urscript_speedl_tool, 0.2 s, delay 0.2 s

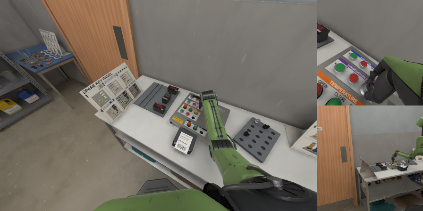R 319 619 523, 0 100 0, 53 0 85, 8, tips 11 30 124, 18 61 126, 7 45 69, -10 41 62. Base. Camera 702, 0 76 65, 100 0 0

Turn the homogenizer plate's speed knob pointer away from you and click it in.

speedl(in_tool([0.000, 0.000, 0.000, 0.00, 0.00, 0.00]), a=5)
rq_move(227)
set_thumb([-0.016, -0.062, 0.010])
set_index([0.010, 0.062, 0.014])
set_middle([0.000, 0.000, 0.000])
set_ring([0.000, 0.000, 0.000])
set_base([0.000, 0.000, 0.00])
